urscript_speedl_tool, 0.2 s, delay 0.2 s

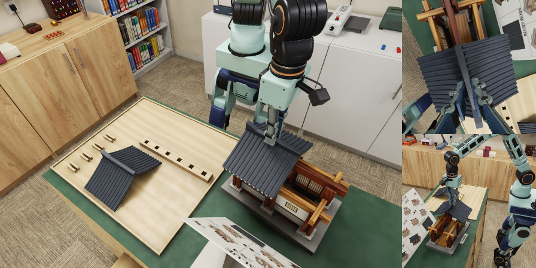R 152 448 416, 1 100 0, -66 0 -75, 12. Base. Camera 691, -4 72 69, 100 6 0

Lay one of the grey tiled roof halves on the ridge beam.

speedl(in_tool([-0.025, -0.002, 0.006, 0.00, 0.00, 0.00]), a=5)
rq_move(255)
set_base([0.000, 0.000, 0.00])
